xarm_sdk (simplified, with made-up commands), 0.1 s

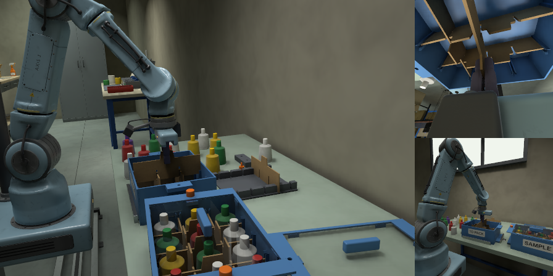R 400 -101 118, 1 0 -100, 0 -100 0, 2. Base. Camera 253 -996 401, 27 93 -25, 95 -29 -4
arm.set_servo_cartesian([399.6, -100.6, 117.6, -180.0, -0.7, 0.0])
arm.set_gripper_position(23)
base.move(0.0, 0.0, 0.0)

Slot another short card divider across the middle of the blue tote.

arm.set_servo_cartesian([399.6, -100.6, 95.5, -180.0, -0.7, -0.1])
arm.set_gripper_position(0)
